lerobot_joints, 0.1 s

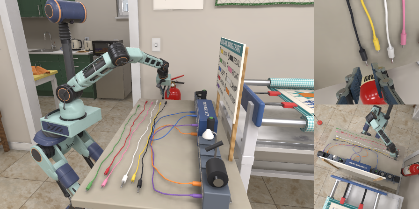R joints -10 52 60 84 -27 44 -37, 397 537 79, -10 49 -86, -98 -21 0, 24. Torso joints 234. Base. Camera 918 -838 548, -37 86 -35, 92 39 0
{"j1.pos": -9.8, "j2.pos": 52.2, "j3.pos": 59.5, "j4.pos": 84.0, "j5.pos": -27.5, "j6.pos": 44.5, "j7.pos": -37.3, "grip.pos": 18, "t1.pos": 234.2, "forward.pos": 0.0, "left.pos": 0.0, "turn_left.pos": 0.0}

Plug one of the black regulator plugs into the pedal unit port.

{"j1.pos": -10.9, "j2.pos": 53.1, "j3.pos": 58.5, "j4.pos": 83.7, "j5.pos": -28.1, "j6.pos": 43.5, "j7.pos": -37.1, "grip.pos": 18, "t1.pos": 234.2, "forward.pos": 0.2, "left.pos": 0.1, "turn_left.pos": 0.0}
